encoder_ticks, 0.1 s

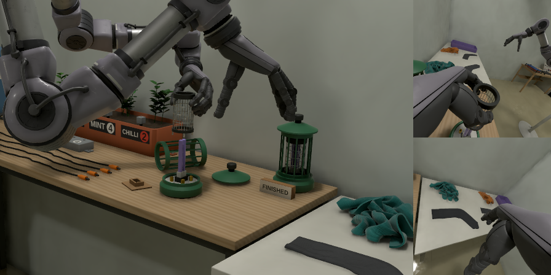R joints 8 22 126 -161 95 -167, 453 -217 1140, 0 0 -100, 100 0 0, 96, tips 15 -12 123, 26 105 124, 5 106 125, -16 106 122, -40 102 103. L joints 6 41 85 102 -91 -22, 381 319 1046, -51 -62 -60, -77 64 -1, 47, tips 15 -16 124, 23 -77 125, 5 -79 126, -13 -76 122, -33 -73 110. Torso joints 650. Base. Camera 239 -1232 1362, 13 96 -25, 99 -12 4
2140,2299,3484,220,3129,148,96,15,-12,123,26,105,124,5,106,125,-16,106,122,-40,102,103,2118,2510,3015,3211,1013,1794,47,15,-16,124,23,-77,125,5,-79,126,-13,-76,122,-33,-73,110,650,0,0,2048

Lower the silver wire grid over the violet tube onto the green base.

2141,2300,3484,220,3129,148,96,15,-12,123,26,105,124,5,106,125,-16,106,122,-40,102,103,2107,2499,3009,3190,1034,1773,32,17,-44,118,22,-62,122,5,-69,123,-13,-72,121,-34,-73,110,650,0,0,2048
